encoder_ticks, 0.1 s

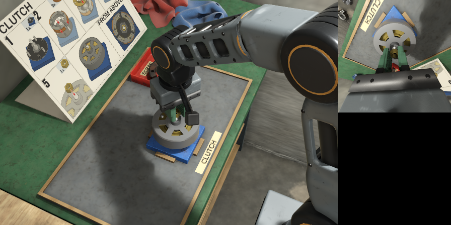R joints 22 14 115 0 50 -167, 428 -152 127, 1 -1 -100, 58 82 0, 18. Torso joints 470. Base. Camera 180 355 822, 29 -56 -78, -90 -44 -2
2303,2209,3355,2043,2622,148,18,470,0,0,2048

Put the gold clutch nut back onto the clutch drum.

2302,2216,3359,2043,2610,149,0,470,0,0,2048
